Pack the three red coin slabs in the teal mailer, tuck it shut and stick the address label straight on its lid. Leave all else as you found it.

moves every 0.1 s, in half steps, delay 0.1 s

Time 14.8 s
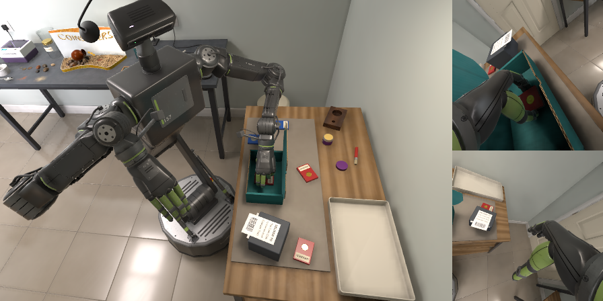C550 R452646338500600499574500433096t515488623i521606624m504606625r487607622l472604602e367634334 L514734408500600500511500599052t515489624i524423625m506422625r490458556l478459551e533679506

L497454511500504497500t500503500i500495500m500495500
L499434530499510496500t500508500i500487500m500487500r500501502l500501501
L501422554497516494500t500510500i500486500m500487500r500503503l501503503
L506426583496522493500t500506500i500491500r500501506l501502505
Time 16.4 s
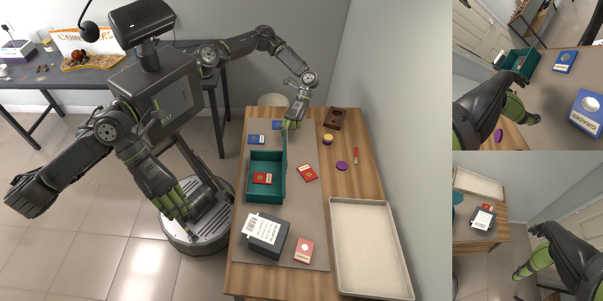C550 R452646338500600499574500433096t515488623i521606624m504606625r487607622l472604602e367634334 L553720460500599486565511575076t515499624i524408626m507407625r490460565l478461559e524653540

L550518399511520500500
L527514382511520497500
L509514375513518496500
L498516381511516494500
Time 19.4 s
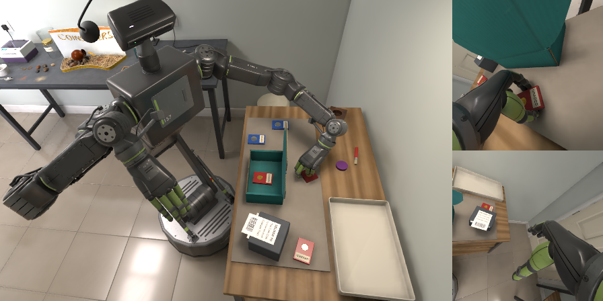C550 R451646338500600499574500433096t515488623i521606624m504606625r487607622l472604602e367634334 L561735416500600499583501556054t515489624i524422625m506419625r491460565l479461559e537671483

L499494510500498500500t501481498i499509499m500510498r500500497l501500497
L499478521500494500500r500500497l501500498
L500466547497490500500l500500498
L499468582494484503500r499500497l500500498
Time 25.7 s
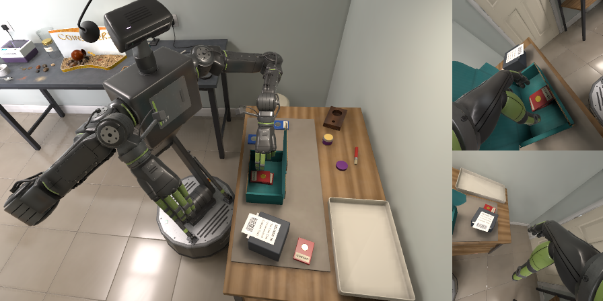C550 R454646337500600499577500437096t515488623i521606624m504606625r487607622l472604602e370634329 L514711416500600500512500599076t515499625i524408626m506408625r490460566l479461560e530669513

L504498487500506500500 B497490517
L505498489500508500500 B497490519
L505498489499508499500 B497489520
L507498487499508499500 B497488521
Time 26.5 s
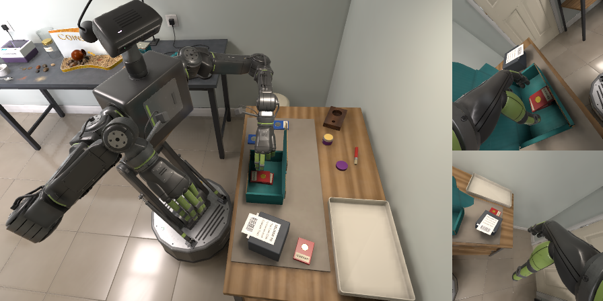C550 R460646337500600499584500446096t515488623i521606624m504606625r487607622l472604602e378634318 L514711415500600500512500599076t515499625i524408626m506408625r490460566l479461560e517670514

L507498484500510500500 B497487524
L507498484500510500500e509494479 B497487524
L507498484500510500500 B497487523
L508498486499508499500 B497487523
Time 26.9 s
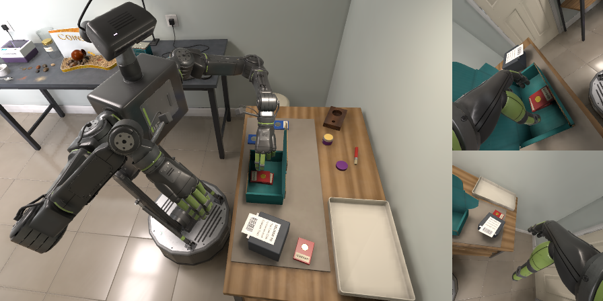C550 R464646337500600499588500453096t515488623i521606624m504606625r487607622l472604602e383634312 L514711415499600500512500599076t515499625i524408626m506408625r490460566l479461560e509670513

L507498484499508499500 B497487523
L507496484500510500500 B497487523
L507498487500510500500 B497488522
L507498487500508500500 B497489521
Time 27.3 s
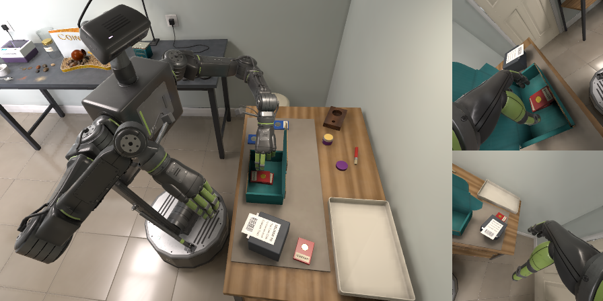C550 R468646337500600499591500459096t515488623i521606624m504606625r487607622l472604602e389634307 L514711415500600500512500599076t515499625i524408626m506408625r490460566l479461560e502670511

L507498487500508500500 B497489521
L505498489500508500500 B497489520
L504498490500506500500 B497490518
L504498490499506499500 B498491517
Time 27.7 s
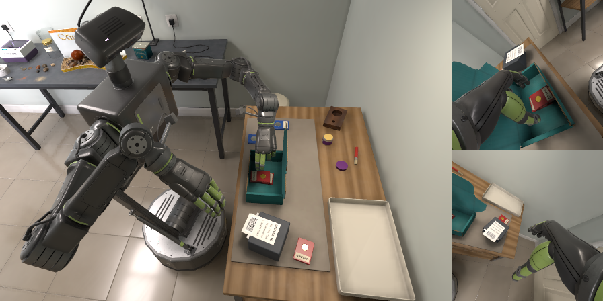C550 R471646337500600499594500465096t515488623i521606624m504606625r487607622l472604602e394634302 L514711415499600500512500599076t515499625i524408626m506408625r490460566l479461560e495671509

L505498491500506497500 B498491516
L505498491500506500500 B498492514
L503498491500506500500 B498493512
L503498494500504500500 B499494511
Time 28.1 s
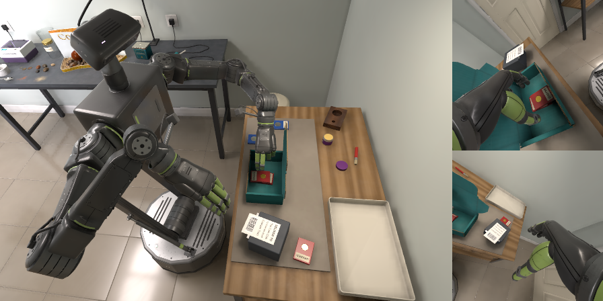C550 R474646337500600499595500470096t515488623i521606624m504606625r487607622l472604602e399634299 L514711415500600500512500599076t515499625i524408626m506408625r490460566l479461560e491671507

L501498496 B499495510
L500498497500502500500 B499496508
L500498500 B499497505
L500498500500502500500 B499498503
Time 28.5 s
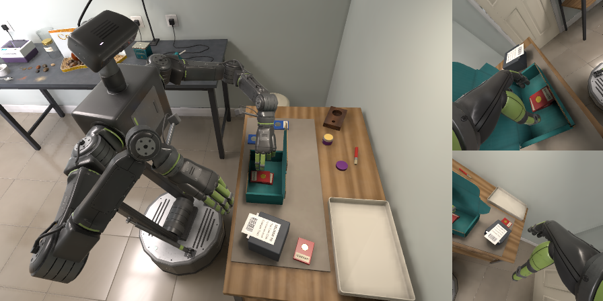C550 R475646338500600500596500473096t515488623i521606624m504606625r487607622l472604602e401634297 L514711415500600500511500599076t515499625i524408626m506408625r490460566l479461560e488671506

B499499502
hold
hold
hold
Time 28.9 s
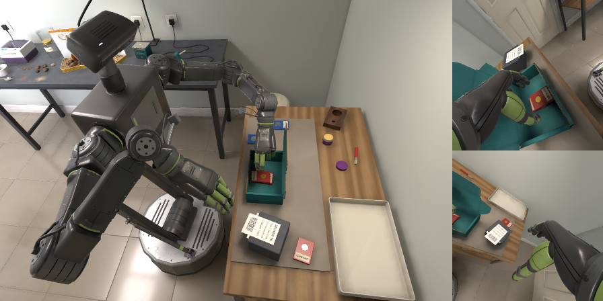C550 R475646338500600499596500473096t515488623i521606624m504606625r487607622l472604602e402634297 L513711415500600500512500599076t515499625i524408626m506408625r490460566l479461560e487671506

Rm500499500
Ri498500500m500485500r500492501l500499501
Ri496500500m500453485r500462496l502480507
Ri495500500m501445465r502437471l505448498
Rm502459453r502447450l507438471
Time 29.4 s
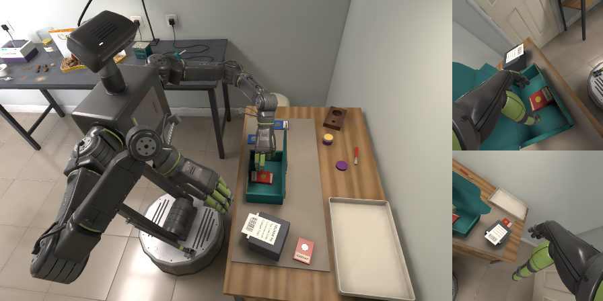C550 R475646338500600499596500473092t515488623i519606624m504585624r487593623l472599605e402634297 L513711415500600500512500599076t515499625i524408626m506408625r490460566l479461560e487671506

Ri498500500m502483465r502474452l505459452
Rm501495483r501496473l502486462
Rl500500483
Rm500499498
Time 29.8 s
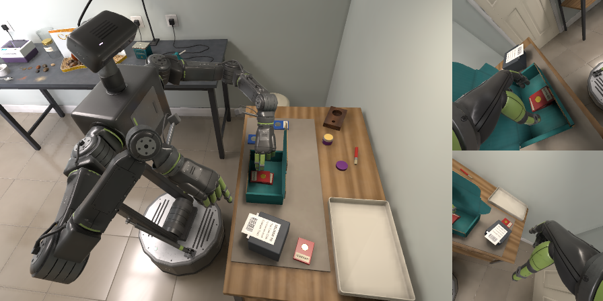C550 R475646338500600499596500473072t515488623i516605624m506544576r490540569l478538565e402634297 L513711415500600500512500599076t515499625i524408626m506408625r490460566l479461560e487671506

Rm500500499r500500499l500501498
R500500508504500501500r500500499l501501499
R506504517511500503500l501501499
R510508527520500502500
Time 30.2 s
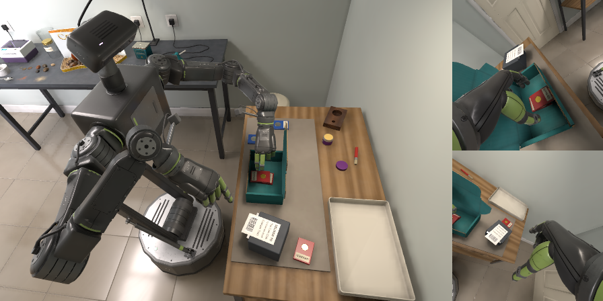C550 R475647339500600501596501473072t515488623i515605624m506544574r490540567l478539560e402634297 L513711415500600500512500599076t515499625i524408626m506408625r490460566l479461560e487671506

R513512535530502504500
R518512545538504506500e506504500
R521512553545506508500e511504503
R525508560554510510500e514508503
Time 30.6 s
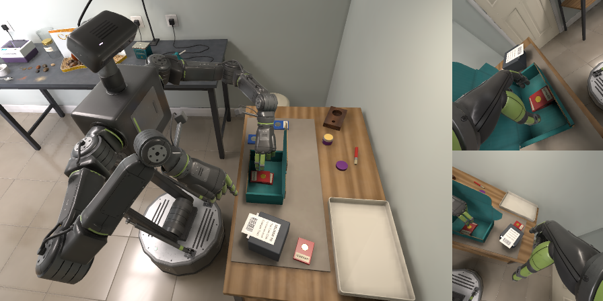C550 R479649347496597522596510473072t515488623i515606624m506544574r490540566l479539560e404635297 L513711415500600500512500599076t515499625i524408626m506408625r490460566l479461560e487671506

R531504566564514514500e518510504
R535496567571520518500e518510504
R542488563580526524500e518514504
R552480556585532529500e523518505
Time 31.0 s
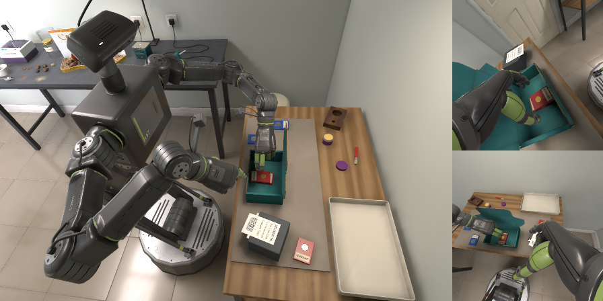C550 R486650362492576565591533473072t515488623i515606624m506544574r490540566l479539560e407637297 L513711415500600500512500599076t515499625i524408626m506408625r490460566l479461560e487671506

R565474543590538534500e523520505
R580468524596546539500e520518505
R593470498600552543500e520526505
R608480468603558549500e523528508 Le501498499
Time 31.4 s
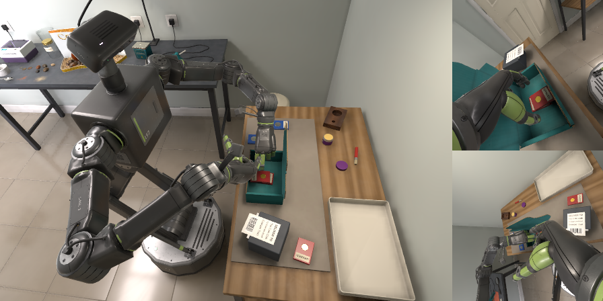C550 R501643373504516599571569486072t515488623i515605624m506544574r490540566l479539560e412640298 L514711415500600500512500599076t515499625i524408626m506408625r490460566l479461560e487671506

R620498438606564554500e526526508
R626520410609568560500e524528509
R627540391613572564500e533532515
R621558386619572564500e541532520
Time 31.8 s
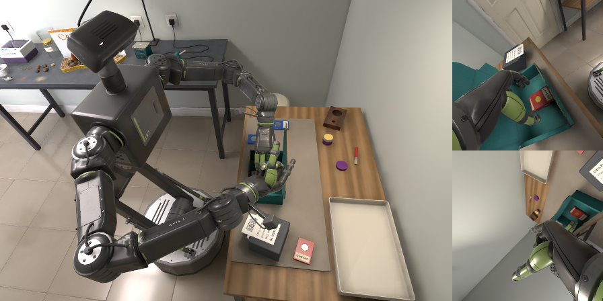C550 R529640360555454570539588527072t515488623i515605624m506544574r490540566l479539560e417646300 L513711415500600500512500599076t515499625i524408626m506408625r490460566l479461560e487671506

R607566395623568560500
R589566413620564554500
R571560432618560547500
R554562449617556540500
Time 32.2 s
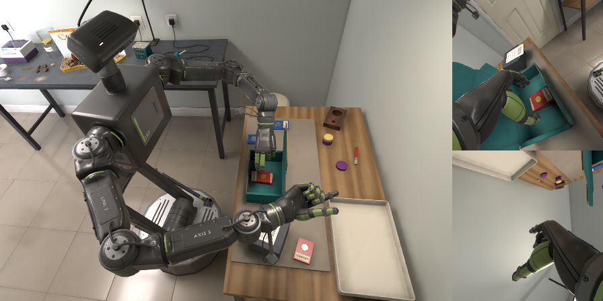C550 R555654333592464487532552579072t515488623i515606624m506544574r490540566l479539560e427652305 L514711415500600500512500599076t515499625i524408626m506408625r490460566l479461560e487671506

R539572465614554534500e547516537
R528580480610556533500e549514541
R517584494605556532500e548512543
R504586510601556531500e545512543
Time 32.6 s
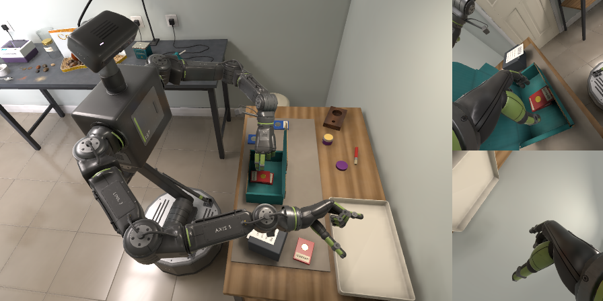C550 R565673322578525442561491579072t515488623i515606624m506544574r490540566l479539560e438655313 L513711415500600500512500599076t515499625i524408626m506408625r490460566l479461560e487670506

R493584521594556526500e538508539
R486580531585556527500e536506540
R481572532577556527500e533510540
R474560525568554524500e523508531
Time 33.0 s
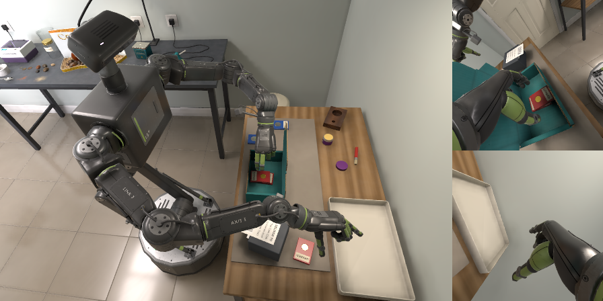C550 R563694326543579455590467528072t515488623i515606624m506544574r490540566l479539560e446657321 L513711415500600500512500599076t515499625i524408626m506408625r490460566l479461560e487671506

R465546505556554523500e515504520
R459528485541554520500e509502511
R458514471531548516500e501498501
R460506467523540514500e499494496
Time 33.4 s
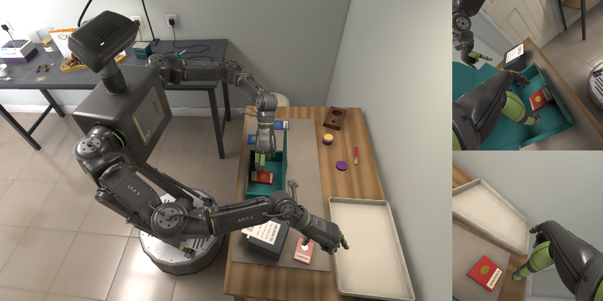C550 R556706329514598484596482476072t515488623i515606624m506544574r490540566l479539560e449658325 L514711415500600500512500599076t515499625i524408626m506408625r490460566l479461560e487671506

R464502468519534512500
R468500475513528510500
R476498482510522507500
R484498490506514506500
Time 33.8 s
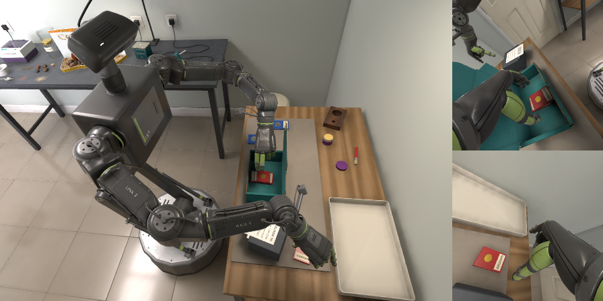C550 R548708322502600497586496450072t515488623i515606624m506544574r490540566l479539560e448657323 L513711415500600500512500599076t515499625i524408626m506408625r490460566l479461560e487671506

R491498495503506503500
hold
hold
hold
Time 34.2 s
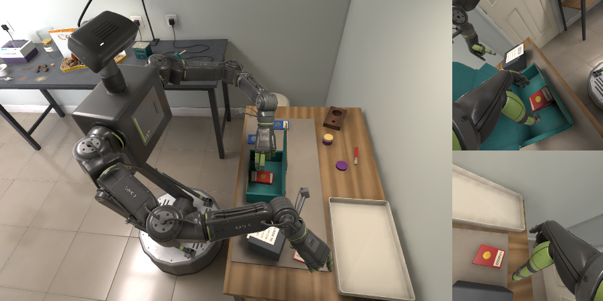C550 R546708321500600500583500444072t515488623i515606624m506544574r490540566l479539560e447657323 L514711415500600500512500599076t515499625i524408626m506408625r490460566l479461560e487671506

hold
hold
R497494503
R494494503
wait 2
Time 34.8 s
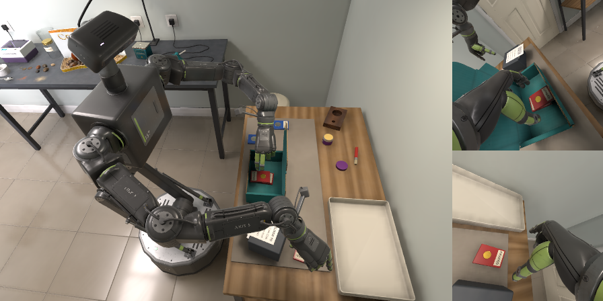C550 R545708321500600500583500444072t515488623i515606624m506544574r490540566l479539560e447657322 L514711415500600500512500599076t515499625i524408626m506408625r490460566l479461560e487671506

hold
R499512510t500508502i500493502 L498494520499496501500
R500530520t500512501i500489501 L498490542496490504500
R501550531t500508501i500492501 L497486567489480509500
R502564541t500504500i500495500 L496484585483468514500
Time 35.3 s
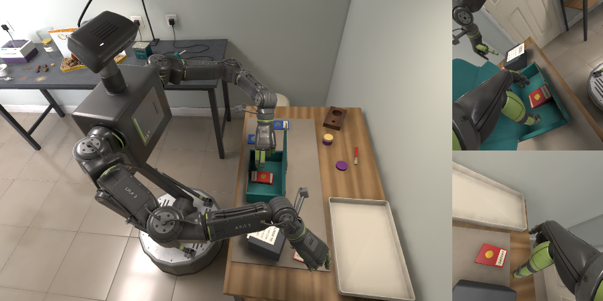C550 R546711323500600500583500444061t515495625i515599626m506544574r490540566l479539560e448659323 L513710419498600499508501600076t515499625i524408626m506408625r490460566l479461560e486670510

R502566544497502500500t500503501i500496501 L495482601481462517500
R504558542t500515501i500484501m500500498r500500498l500500498 L495480609479460519500
R501546528t500505501i500494501m500500499r500500499l500500499 L495478609479458519500
R497534511t500516500i500484500m500500498r500500498l500500498 L495480606481458520500
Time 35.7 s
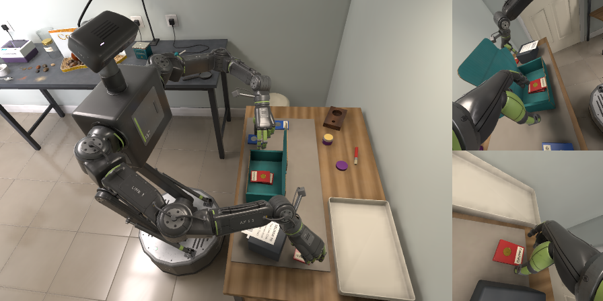C550 R547725332500600499583500444049t515502625i515589626m506544574r490540566l479539560e450666329 L513706440489598483480515597076t515499625i524408626m506408625r490460566l479461560e472669532

R497516500t500493499i500509499m500500501r500500501l500500501 L495482595482462519500
L496484582483468514500
L496486562490480510500
L497490541494490506500
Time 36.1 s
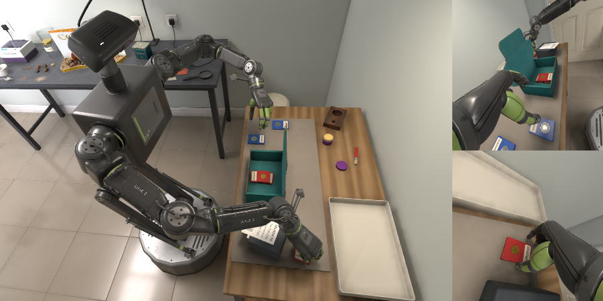C550 R547730333500600499582500443046t515505625i515589626m506544574r490540566l479539559e451668331 L512702461484592465450523584076t515499625i524408626m506408625r490460566l479461560e454660548

L498494517
L497498503
hold
R497496500
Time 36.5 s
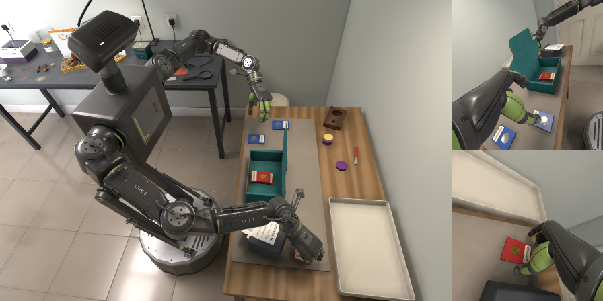C550 R547730333500600499583500444053t515500625i515593626m506544574r490540566l479539560e451668331 L512701466483591462446524581076t515499625i524408626m506408625r490460566l479461560e450656551

hold
hold
R497498497
L497498497
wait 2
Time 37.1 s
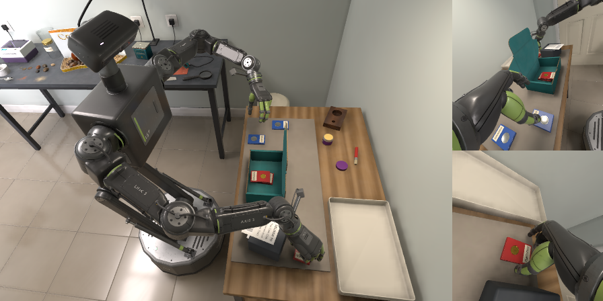C550 R547730333500600499583500444053t515500625i515593626m506544574r490540566l479539560e451668331 L512701466483591462446524581076t515499625i524408626m506408625r490460566l479461560e450656551

hold
R497512503e506500508
R497526506
R499526504
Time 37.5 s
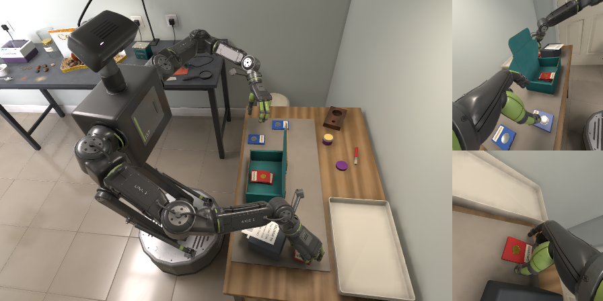C550 R547732334500600499583500444053t515500625i515593626m506544574r490540566l479539560e451668332 L512701466483591462446524581076t515499625i524408626m506408625r490460566l479461560e450656551

R497522500
hold
Ri500501500
R496510499i500501500
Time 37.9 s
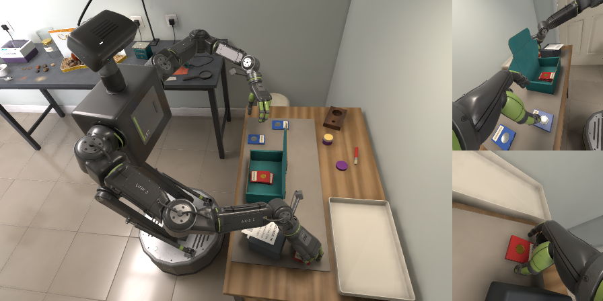C550 R547735334501600499583499444052t515501625i515593626m506544574r490540566l479539560e451670333 L512701466483591462446524581076t515499625i524408626m506408625r490460566l479461560e450656551

hold
Rt500504500i500495500
Rt500511500i500489500
hold
Rt500512500i500487500
Rt500512500i501487500
Rt500512500i501487500
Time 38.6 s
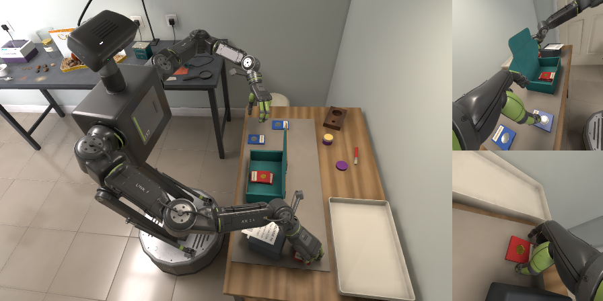C550 R547735335501600499583499444047t515504624i514589625m506544574r490540566l479539560e452670334 L512701466483591462446524581076t515499625i524408626m506408625r490460566l479461560e450656551

Rt500512500i501487500
Rt501511500i501488500
Rt501511500
Rt501503500i501496500
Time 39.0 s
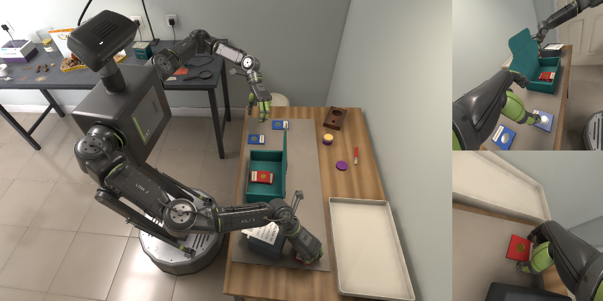C550 R547735334501600499583499444038t514510625i514583625m506544574r490540566l479539560e452670333 L512701466483591462446524581076t515499625i524408626m506408625r490460566l479461560e450656551

Rt501509499i502489499m500500498r500500498l500500498
Rt501515498i502483498m500500497r500500497
R494508500501500501500t501516498i502482498m500500497l501500497
R494490500t501517498i502480498m500500497r500500497
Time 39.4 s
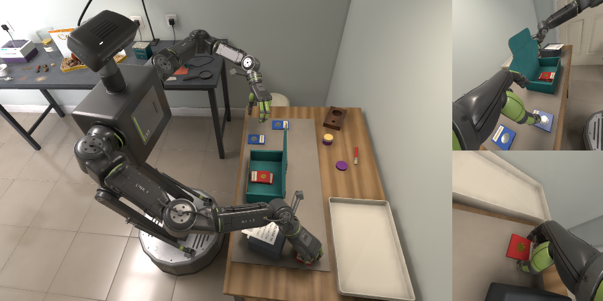C550 R547735334501600499583499444034t515513624i515581625m506544572r490540564l478539558e452670333 L512701466483591462446524581076t515499625i524408626m506408625r490460566l479461560e450656551

R494468500m500500497r500500497l501501498
R497434503504500501500t501517498i502481497m500500497l501500498
R493414507506500503500m500500497r500500497l500500498
R475422517504500501500
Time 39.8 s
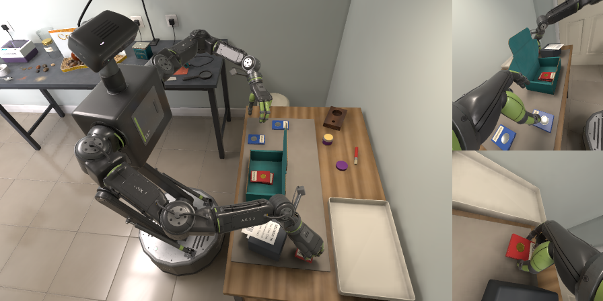C550 R547726335500600501582501443033t515513624i515580625m506544568r490540561l479540555e451667331 L512701466483591462446524581076t515499625i524408626m506408625r490460566l479461560e450656551

R454442531504500499500m500500497r500501497l500500498e475476457 L496498499
R430462547e464486451
R411474561t500518497m500500497r500501498l500501498e460498456
R405484573500498500500e468500467
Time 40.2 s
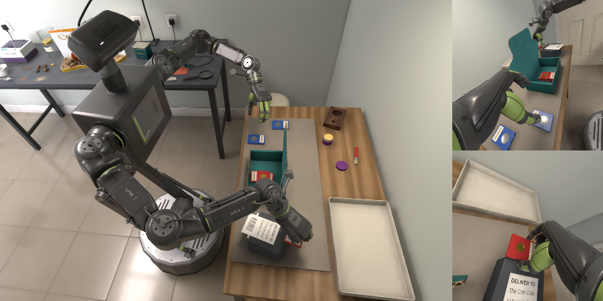C550 R536714344501600503583501444034t515513624i515579625m506544565r490541558l479540553e445662322 L512701466483591462446524581076t515499625i524408626m506408625r490460566l479461560e450656551

R410486582499500499500
R423488595m500501499r499501499l500501499
R440490606497500500500
R460494614496500501500
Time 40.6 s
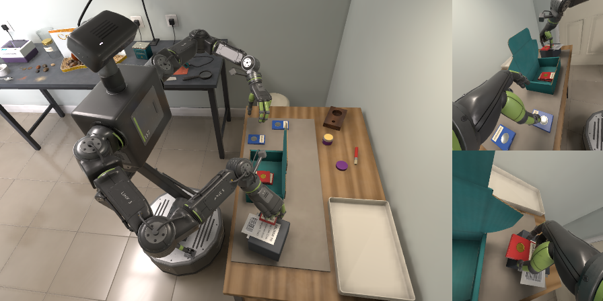C550 R518711363502600503583500444034t515513624i515579625m506544563r490542557l478541552e441663318 L512701466483591462446524581076t515499625i524408626m506408625r490460566l479461560e450656551

R478500621t501519497r500502499e558510575
R495508623497500503500e560510588
R507516617497498503500e556512598
R513520607e544512595
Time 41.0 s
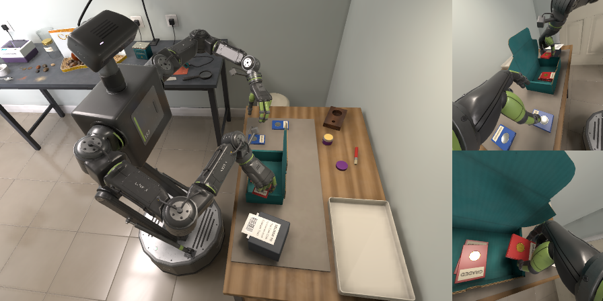C550 R515712390501600500583499444034t515513624i515579625m506545563r490543556l478542551e453665333 L512701466483591462446524581076t515499625i524408626m506408625r490460566l479461560e450656551

R516518590e533510587
R513514568
R507510542
R503502517
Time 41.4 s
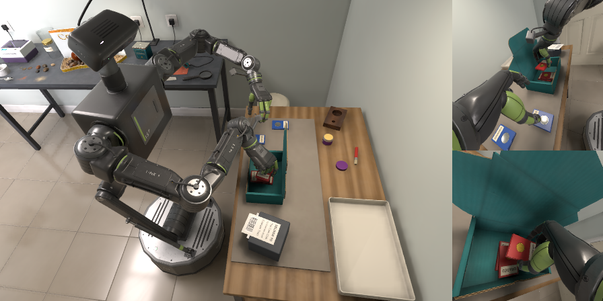C550 R518716408500600500583500444034t515513624i515579625m506545563r490543556l478542551e461668351 L512701466483591462446524581076t515499625i524408626m506408625r490460566l479461560e450656551

R500498503500500500500
Rt502518498
hold
R499500499
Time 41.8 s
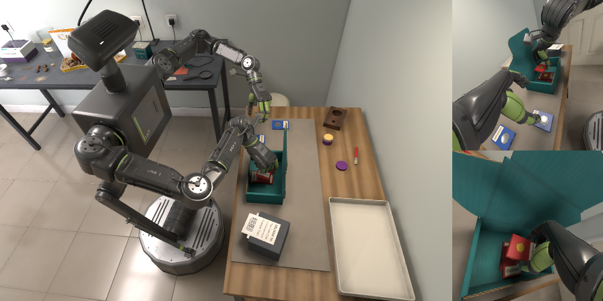C550 R518717409500600500583500444034t515513624i515579625m506545563r490543556l478542551e461668354 L512701466483591462446524581076t515499625i524408626m506408625r490460566l479461560e450656551

R499514499
R497530497
R496540499
R496544499
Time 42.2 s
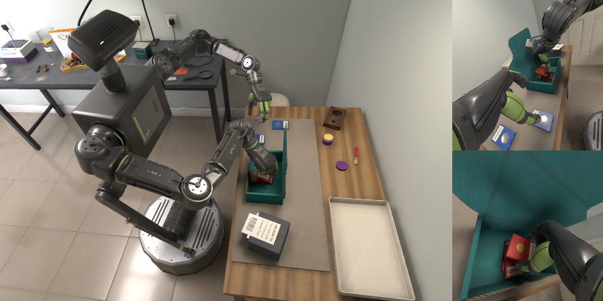C550 R518721409499600500583500444034t516513624i515579625m506545563r490543556l478542551e461670354 L512701466483591462446524581076t515499625i524408626m506408625r490460566l479461560e450656551

R497534500
R499520499
R499508499
hold
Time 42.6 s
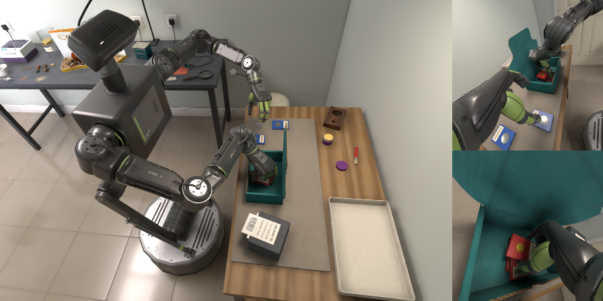C550 R519728409500600500583500444034t516513624i515579625m506545563r490543556l478542551e459674355 L512701466483591462446524581076t515499625i524408626m506408625r490460566l479461560e450656551

hold
hold
R499494499t500510499i500491499
R497490497t500501500i500499500
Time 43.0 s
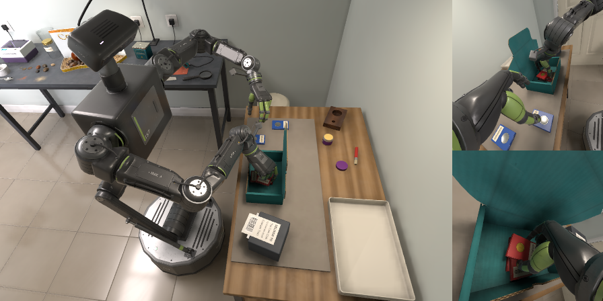C550 R519728410500600500583500444034t516512624i515579625m506545563r490543556l478542551e459674355 L512701466483591462446524581076t515499625i524408626m506408625r490460566l479461560e450656551

R496476496501500499500t500498500i500502500e504484493
R496462490503500497500t500496500i500504500
R491446472507500496500t500490500i500510500m500499503r500499502l500499501
R483440451514500494500t499490500i500512500m500499507r500496504l500500503
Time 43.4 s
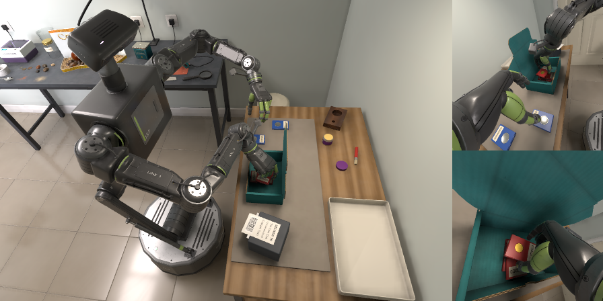C550 R518722408501600502583500444039t516509624i515583625m506545563r490543556l478542551e460671353 L512701466483591462446524581076t515499625i524408626m506408625r490460566l479461560e450656551

R473448421522498491500t499493500i500508500m500499508r500499505l500499503
R464460399529496487500m500500506r500499503l501497504e429492366
R460468386529494484500m500500505r500501505l501498505
R459470383529492484500t500501500
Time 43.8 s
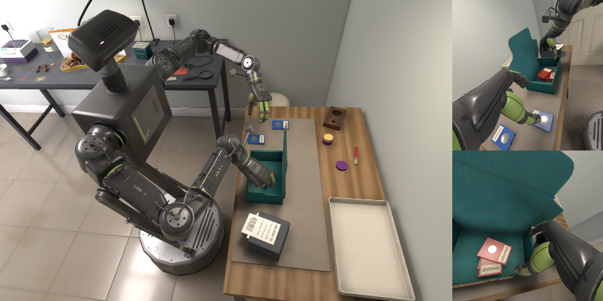C550 R513712390510598519584502446052t515500624i515593625m506544571r490541561l478539555e450669330 L512701466483591462446524581076t515499625i524408626m506408625r490460566l479461560e450656551

R459468383531492482500l500501503
R461466388529494484500m500500501r500500502l500500502
R464470396527496487500e370466425
R470474407524496487500r500499501
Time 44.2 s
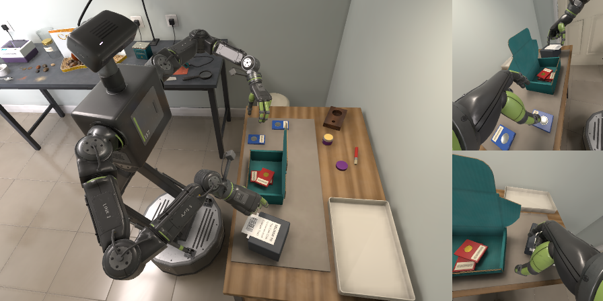C550 R504705366520589541587502451052t515501624i515593625m506543574r490541565l478539559e421667305 L512701466483591462446524581076t515499625i524408626m506408625r490460566l479461560e450656551

R479478430517498491500r500499501
R486484456
R494494480501500499500
R497498494501500499500
